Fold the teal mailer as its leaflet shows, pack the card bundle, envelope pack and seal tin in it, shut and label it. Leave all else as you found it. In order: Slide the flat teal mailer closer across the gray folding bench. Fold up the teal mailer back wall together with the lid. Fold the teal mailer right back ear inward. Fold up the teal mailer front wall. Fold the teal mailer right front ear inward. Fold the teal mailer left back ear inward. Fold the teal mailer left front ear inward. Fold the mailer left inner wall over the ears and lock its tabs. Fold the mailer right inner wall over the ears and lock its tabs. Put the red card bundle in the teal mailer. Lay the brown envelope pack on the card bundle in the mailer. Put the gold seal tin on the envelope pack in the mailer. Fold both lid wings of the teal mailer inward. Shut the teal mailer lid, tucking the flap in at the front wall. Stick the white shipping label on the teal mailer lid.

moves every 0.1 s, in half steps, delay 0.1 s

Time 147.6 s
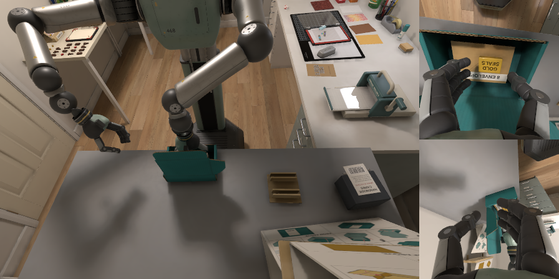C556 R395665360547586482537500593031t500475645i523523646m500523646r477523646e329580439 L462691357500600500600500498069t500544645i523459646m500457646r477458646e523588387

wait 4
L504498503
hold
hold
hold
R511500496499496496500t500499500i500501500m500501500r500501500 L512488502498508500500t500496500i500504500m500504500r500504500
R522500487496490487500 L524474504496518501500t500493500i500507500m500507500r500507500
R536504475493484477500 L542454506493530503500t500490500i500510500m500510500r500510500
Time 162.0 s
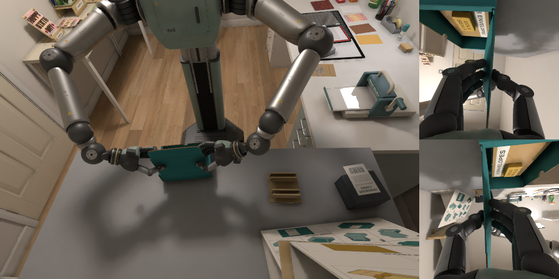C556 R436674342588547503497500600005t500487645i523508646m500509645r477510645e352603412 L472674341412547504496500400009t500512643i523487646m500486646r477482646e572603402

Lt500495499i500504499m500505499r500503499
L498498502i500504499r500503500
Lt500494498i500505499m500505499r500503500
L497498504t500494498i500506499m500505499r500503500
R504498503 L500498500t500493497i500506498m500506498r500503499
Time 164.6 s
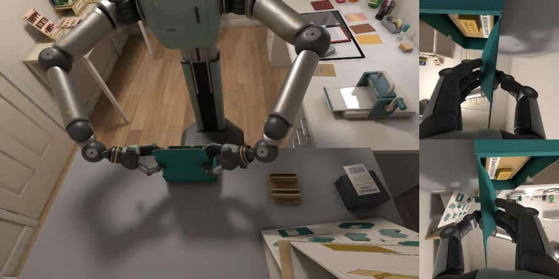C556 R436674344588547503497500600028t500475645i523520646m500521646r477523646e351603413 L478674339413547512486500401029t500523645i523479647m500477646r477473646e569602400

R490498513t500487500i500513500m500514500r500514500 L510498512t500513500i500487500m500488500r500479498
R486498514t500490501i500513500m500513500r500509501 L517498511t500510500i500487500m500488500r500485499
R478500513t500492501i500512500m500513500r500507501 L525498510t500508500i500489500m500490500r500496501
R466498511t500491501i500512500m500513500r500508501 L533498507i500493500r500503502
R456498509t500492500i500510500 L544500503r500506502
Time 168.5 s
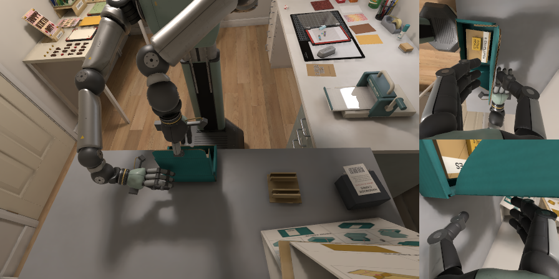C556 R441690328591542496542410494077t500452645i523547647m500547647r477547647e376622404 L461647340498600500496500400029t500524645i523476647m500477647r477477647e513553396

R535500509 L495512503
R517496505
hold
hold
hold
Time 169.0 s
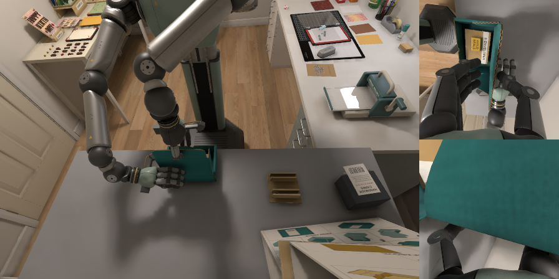C556 R449690329591542496542409493077t500452645i523547647m500547647r477547647e377624404 L460650340500600500496500400029t500524645i523476647m500477647r477477647e510555396

hold
hold
L506498503
hold
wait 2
Lt500497500i500504500m500504500r500504500
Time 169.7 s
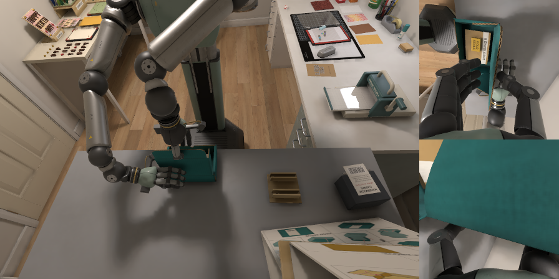C556 R449690329591542496542409494077t500452645i523547647m500547647r477547647e377624404 L460650340500600500496500400029t500524645i523476647m500477647r477477647e510555396

L502500502498500500500t500495500i500505500m500505500r500505500
Li500505500m500505500r500505500
L501498504498500500500t500496500i500505500m500506500r500505500
Lt500496500i500505500m500505500r500505500
L503498505498500502500t500496500i500505500m500506500r500505500
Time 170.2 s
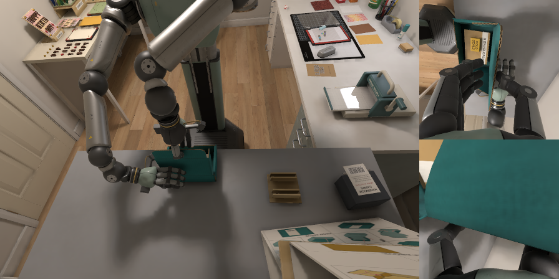C556 R449690329591542496542409494077t500452645i523547647m500547647r477547647e377624404 L460650340500600499496499400019t500519645i523482647m500483647r477483647e510555396

L504500503496500501500t500495500i500505500m500506500r500505500
L504500503496500499500t500495500i500505500m500506500r500505500
L501500506494500499500t500495500i500505500m500506500r500506500
L500500510486500500500t500495500i500505500m500506500r500506500
L503502517478500501500t500495500i500506500m500506500r500506500e530482505
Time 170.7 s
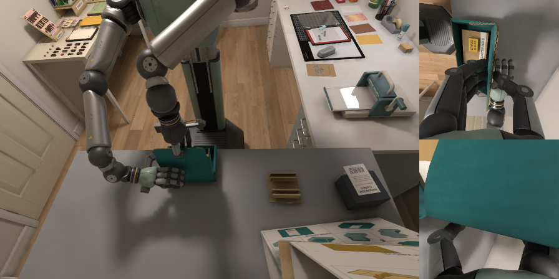C556 R449690329591542496542409494077t500452645i523547647m500547647r477547647e377624404 L460650340500600494496494400005t500514645i523489647m500491647r477490647e512554396

L505502521469500501500t500501500i500506500r500505500e535478507
L503502523463500502500t500497499i500502499m500502499r500502499e533482507
L503506523461500502500t500489495i500504497m500506497r500505497e525488506
R501498504 L503508521463500502500t500480490i500507495m500508495r500507495e511492506
L503512519461500502500t500479489i500508496m500509495r500509496e499494504
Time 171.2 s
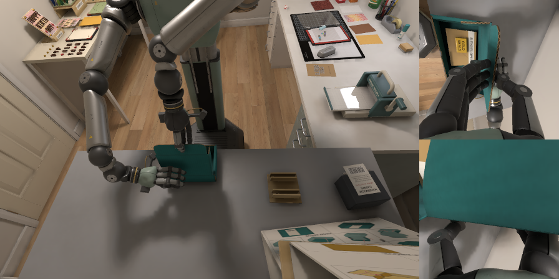C556 R449690329591542496542409494077t500452645i523547647m500547647r477547647e378623404 L460651344499593464496464407000t500512645i523495646m500495647r477494646e521549398

L503516517461500502500m500510495r500509496
L503520517462500500500m500510496
L503528517464500500500
L504536515464500500500
L504544513465498501500
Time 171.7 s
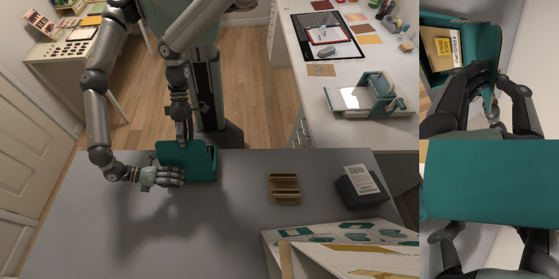C556 R449690330591542496542409494077t500452645i523547647m500547647r477547647e378623404 L460653349497574433497433426000t500512644i523496644m500496645r477496645e517547399

L504550513468498499500
L505542507476500498500
L503530507484500500500t500481491i500508496m500510495r500509495
L503516507
hold
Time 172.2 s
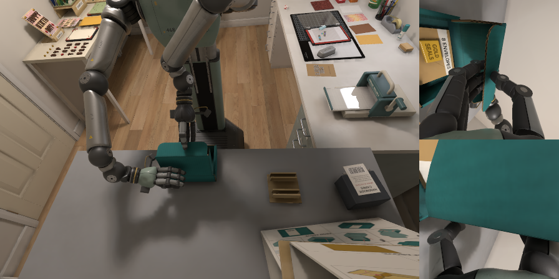C556 R449690329591542496542409494077t500452645i523547647m500547647r477547647e378624404 L460661351496556417498417444000t500510643i523494646m500495647r477494646e500556397

Lt500483492i500510495m500512494r500511494
hold
Lt500487494i500508496m500509495r500509496
R503498505 L504508503502500500500t500496499i500503499m500503499r500503499
L503510505t500501500i500499500m500499500r500499500
R503498507 L504514511504502501500
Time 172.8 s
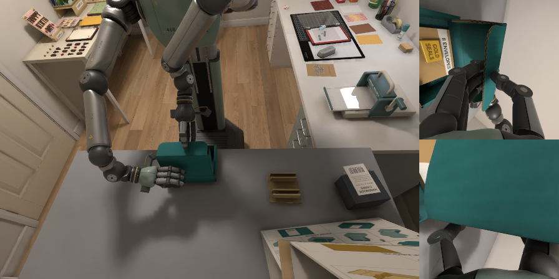C556 R450690329591542496542409494077t500452645i523547647m500547647r477547647e378624404 L460661351496555417498417445000t500511643i523494646m500494647r477494646e499557397

R503498507 L506516515504504503500i500499500m500499500r500499500
R503498507 L506516515504504503500t500500499i500499500m500499500r500499500
R505498509 L506516515506504503500t500501500i500497500m500497500r500497500e524514488
R504498511 L505516517506506503500t500506500i500491500m500490499r500490499e533520483
R506498511 L505518517505506505500t500512501i500487501m500486500r500487499e535522483
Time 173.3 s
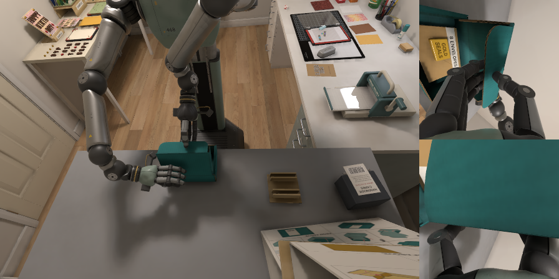C556 R450690331591542496542409494077t500452645i523547647m500547647r477547647e376624405 L461664355491557418498418443006t500516644i523492646m500492647r477491647e501559396

R506500515498498500500 L507522523507508505500t500515501i500487501m500486500r500486500e539520484
R503498523494498501500 L506526529509510507500t500513500r500491500e562524479
R502496529488496500500 L507532533513514510500t500509500i500495500r500496501e589534477
R503498533484492500500 L506538537514518512500e610536481
R504498527478490501500 L506540539514518512500t500498500e617538488
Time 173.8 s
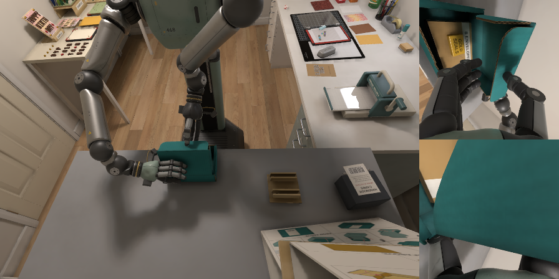C556 R450690336591542496542409500077t500452645i523547647m500547647r477547647e370627409 L462670363478562424498422437042t500537645i523478647m500477647r477477646e515565391

R502502525473488502500 L504540539514516512500t500493500e612542495
R503502523471484502500 L503542535515512510500t500491500e591548498
R501502522469484501500 L501544531513508508500t500491500e571550501
R499504520469484501500 L500548524512506504500t500491500e551554500
R497506518469484501500 L499550520510504502500t500493500e538556502
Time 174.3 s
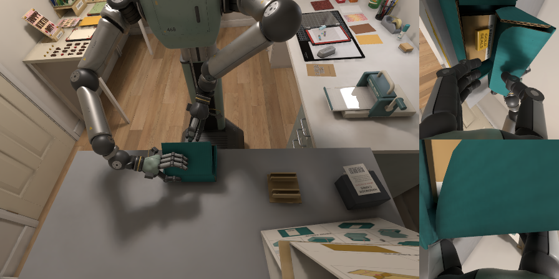C556 R451690341590543496542414529078t500452645i523547647m500547647r477547647e363627413 L463681373464566434498429430036t500530644i523477647m500477647r477477647e539576389

R497508518469484501500 L500550516510502500500e528558500
R497508518469486501500 L500550516e522560501
R497506518469486501500i500499500 L500548514e518558501
R498506516471486502500 L500544512502500500500t500502501e516552502
R498506512480490501500i500498500 L501534506t500503501e512538504
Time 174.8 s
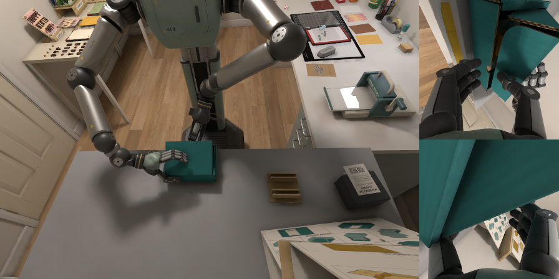C556 R450692344590542496537427558078t500452645i523548647m500547647r477547647e359626415 L463694378464569438497432426029t500523644i523477647m500477647r477477647e546592390

R498504510486492500500 L502522502t500504502e512526504
L500510502t500505502e506512501
L500504500t500506502
R499502504 Lt500506501
Lt500506501
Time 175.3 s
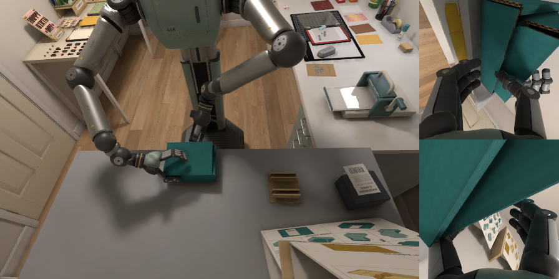C556 R450692345591542496534433566078t500451645i523547647m500547647r477547647e358626415 L463698379463569438498433426030t500525645i523477647m500477647r477477647e548599391

Ri500498500m500498500r500498500 Lt500500501i500502500m500502500r500502500
R499504506498498502500i500495500m500495500r500495500 L502498500502502500500t500498500e514502504
R499504506496496501500i500491500m500491500r500491500 L504494503504502501500t500492498i500504499m500504499r500504499e525508510
R499504508492496501500i500488500m500489500r500489500 L507486509506502501500t500488496i500507498m500507498r500507498e532506513
R499506508490494500500m500495500r500495500 L512480514510502503500t500489496i500507498m500507498r500507498e550504518
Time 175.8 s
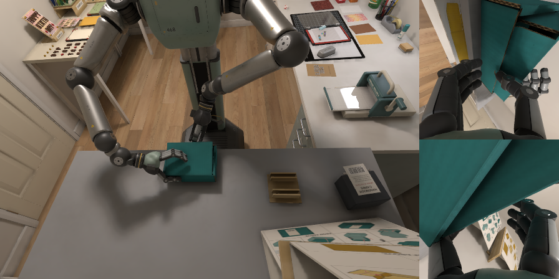C556 R450693346591542496533435569071t500451645i523545647m500540647r477540647e358626416 L463696380463571440498435424021t500519644i523481646m500480646r477481646e553599392

R497506508492494501500i500488500m500495500r500495500 L528476516513504506500t500502501i500499500m500500501r500499500e578502534
R499504504493494503500t500504500i500499500m500499500r500499500 L548472517515506508500i500497501m500497501r500497501e611502556
R498498498495496503500t500513499i500496499m500494499r500494499 L569466511515506508500e633506583
R498492490495498503500t500522498i500492499m500491499r500491499 L589464502513506508500i500498501e636494604
R497480483495496509500t500523497i500490498m500490498r500490498 L599462491504502503500e616490611
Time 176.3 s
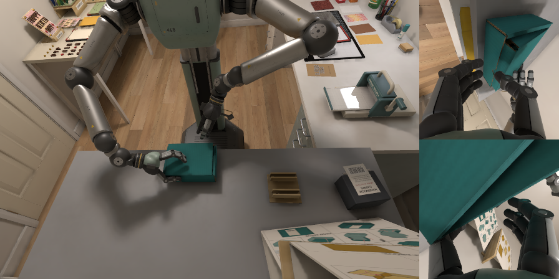C556 R449693345590543498531440574061t500455645i523541647m500534646r477534646e358625415 L476690383456575451498445417022t500520644i523481646m500481646r477481646e575601404

R495470481489492519500t500522496i500487498m500489498r500489498 L601462477494498497500e595488608
R495464483483488530500t500516497i500488499m500493499r500493499 L604466469487494492500e576482599
R494464489480486539500t500493502i500501501m500507501r500507501 L602466465483492491500
R496474497486490528500m500509502r500509502e507444479 L564478478489494494500
L521492493
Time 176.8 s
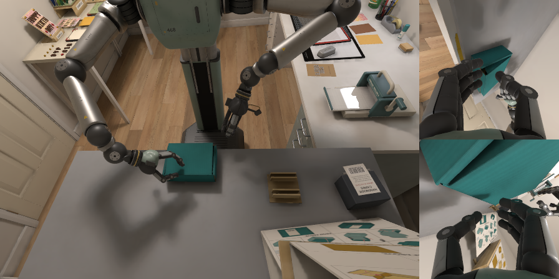C556 R448685341577564498536459584040t500472644i523530646m500529646r477529646e360610408 L504680376461573444499438421023t500521645i523480647m500480646r477480646e602596437

hold
hold
hold
hold
R503486509489492519500 L546492493492496497500
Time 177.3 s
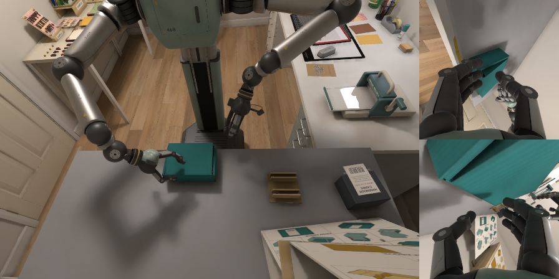C556 R448685341577564499536459584049t500466645i523533646m500532646r477532647e360610408 L504680375462573444499438421023t500521645i523480647m500480646r477480646e601596436

R504476515480484539500 L590486479487494494500
R514472526477480547500 L615488479487492494500
R521480538478478549500 L618496484488492496500
R522484542478480549500 L616500485488492496500
R520484542479480547500 L616500483488490496500
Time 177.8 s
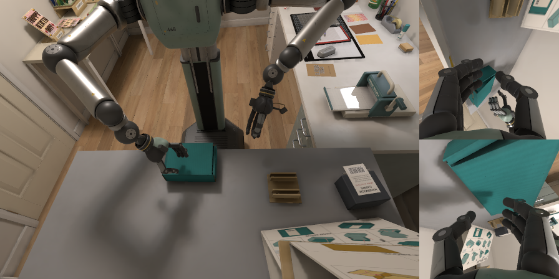C556 R451681347549587495530489595049t500465645i523533646m500533646r477533647e364596404 L531678371469569434500431428023t500521645i523480647m500480646r477480646e609596459

R520486543479480547500 L616500483490490496500
R522486544478478549500 L618500484490492497500e500500565
R524490544479480545500 L618500484488492496500e498506554
R520496540482484540500 L618500486488490496500e498504542
R514508530487488530500 L616500485488490496500e498498528
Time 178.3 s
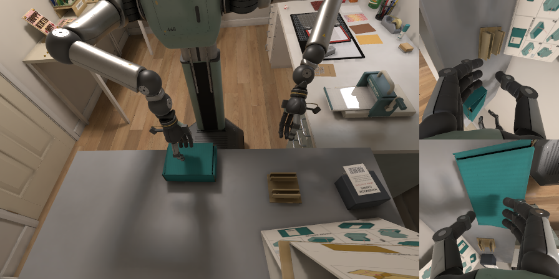C556 R456678358510598481510518598050t500465645i523533646m500533646r477533647e381582397 L564679366476563426503424435023t500521645i523480647m500480646r477480646e610596479

R509520520491492519500 L618500484488492496500e497502518
R504532511 L616500483490492497500e499502508
R503538507500500502500 L616500483488490496500e500502502
R501536504500500500500 L608502482486490496500e502500490
R501532504 L604502482484490496500e502502472
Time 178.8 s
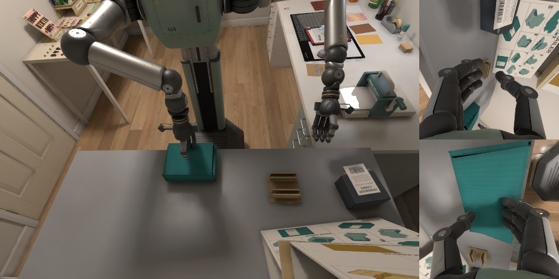C556 R458687361499597476503524597049t500465645i523533646m500533646r477532646e394584394 L600679360486554417506417445023t500521645i523480647m500480646r477480646e609596484

R502526502 L580506478481490495500e505496454
R500522502r500501500 L557510474475490494500e504498436
R498516502 L526510478477494494500e502504438
R498508502m500501500 L506504485483496495500
hold
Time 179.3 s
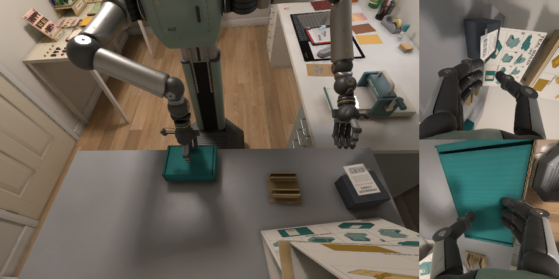C556 R458692361499597476503524597050t500465645i523533646m500533646r477533646e395587394 L613681354492539408505408461023t500521645i523480647m500480646r477480646e610596473

R497502504
Ri500500501
hold
Rm500502501r500502501
hold
L496498501
L492496499
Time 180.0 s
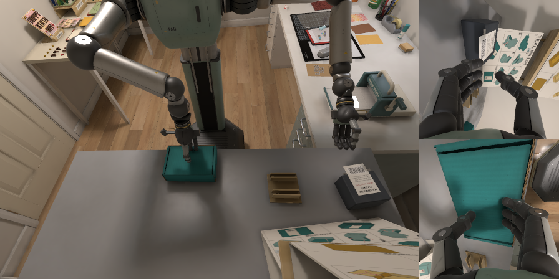C556 R458692362499597476503524597049t500465645i523532647m500533647r477533647e395587394 L613681354493537407504407463023t500521645i523480647m500480646r477480646e610597471

Ri500502500
hold
hold
R496494501 L502506498496500499500
R494484499498502500500 L505516493492498499500
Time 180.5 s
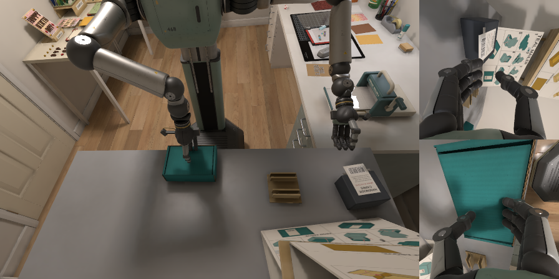C556 R458692362499597476503524597050t500465645i523533647m500533647r477533647e395587394 L613681354493537407504407463023t500521645i523480647m500480646r477480646e610597471

R487472492498504498500 L506530485486498498500
R476464486501502494500i500499500m500500499r500499499 L509542479482498497500e480550406
R458464469504500488500e446476512 L508544473482500497500e474568417
R444468455504498484500 L506540473486498500500e471572437
R433470447503496480500m500499500 L504526472490498498500e474558456
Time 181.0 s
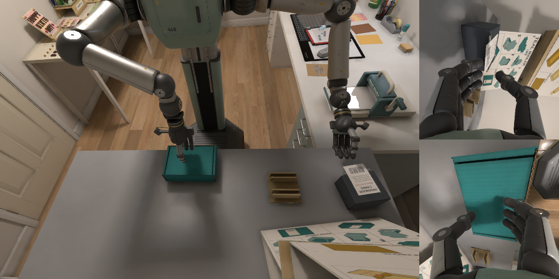C556 R453685357503597477505523597051t500465645i523533647m500534646r477533646e387583396 L615690348494525403503403474023t500521645i523480647m500480646r477480646e606606453

R428474442503496478500 L500514472494498499500
R433480447503496480500 L502504474
R444484455503496482500 L504500474
R462488468502498488500 L503500480
R478492483501500494500 L502500490
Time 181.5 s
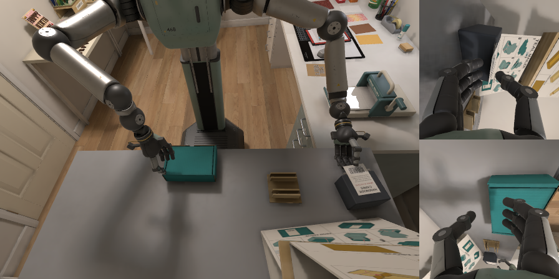C556 R436679343522596481505518598050t500465645i523533647m500533646r477533646e368582402 L616694340495520402503402480023t500521645i523480647m500480646r477480646e601616445

R491494495501500496500 L501498496
R496498501
hold
hold
hold
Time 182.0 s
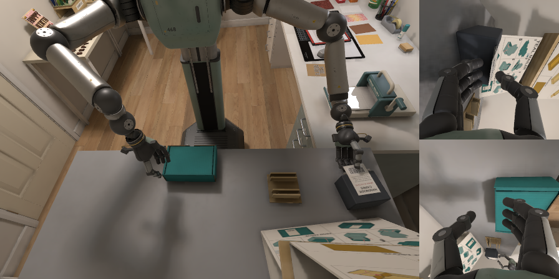C556 R434678340525595482506517598050t500465645i523533647m500533646r477533646e365583403 L616695338495520402503402479023t500521645i523480647m500480646r477480646e601616444

hold
R498498502
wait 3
Lt500497500i500503500m500503500r500503500
Lt500496500i500505500m500505500r500504500
R498500502 Lr500504500
Lt500496500i500505500m500505500r500505500
Lt500496500i500505500m500505500r500504500
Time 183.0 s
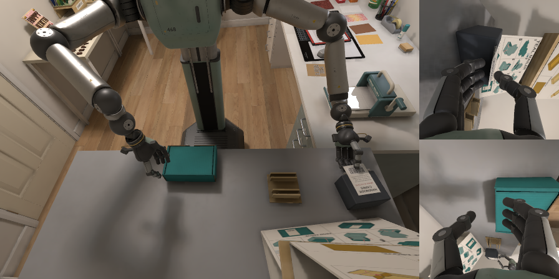C556 R434678340525595482506517598050t500465645i523533647m500533646r477533646e365583403 L616695338495520402503402479016t500518645i523484647m500484646r477484646e601616444

Lt500496500i500505500m500505500r500505500
Lt500496500i500505500m500505500r500505500
Lt500496500i500505500m500505500r500505500
Lt500496500i500505500m500505500r500505500
Lt500496500i500505500m500505500r500505500
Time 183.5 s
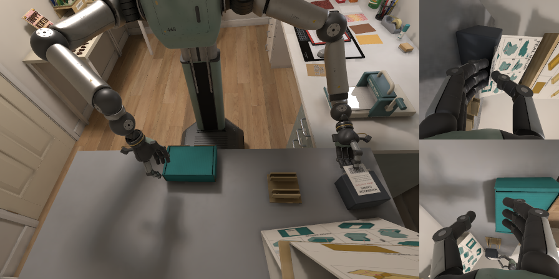C556 R434678340525595482506517598050t500465645i523533647m500533646r477533646e365583403 L616695338495520402503402479004t500513645i523491647m500491647r477490647e601616444

Lt500501500i500504500m500505500r500505500
Lt500498499i500501499m500500499r500500499
Lt500495498i500501499m500501499r500501499
Lt500492496i500502498m500501498r500501498
Lm500502499
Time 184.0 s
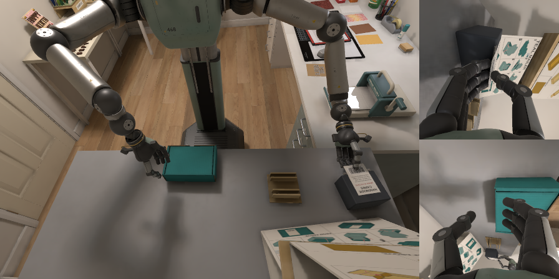C556 R433678340525595482506517598050t500465645i523533647m500533646r477533646e365583403 L616694338495520402503402480000t500511644i523495646m500494646r477494646e601616444

L497496504t500493497i500503499m500503499r500502499
L500490502502500500500
L500482500504502501500i500501500
L498472498510500500500
L499462494518500501500i500503498m500504498
